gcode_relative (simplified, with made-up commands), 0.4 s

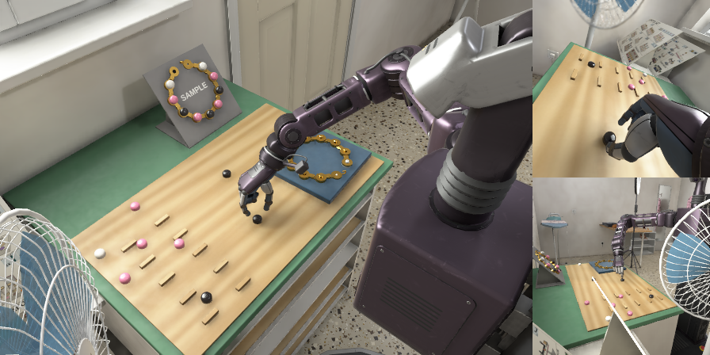R 444 -100 44, -17 9 -98, 50 87 -1, 19, tips 12 17 104, 13 61 105, 6 36 62, -8 34 56, -18 32 51. Base. Camera 18 370 793, 45 -54 -71, -77 -64 0

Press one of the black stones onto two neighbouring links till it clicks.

G91 G1 X-0.1 Y0.0 Z-5.1 A-3.5 B-7.2 C0.0 S19.2
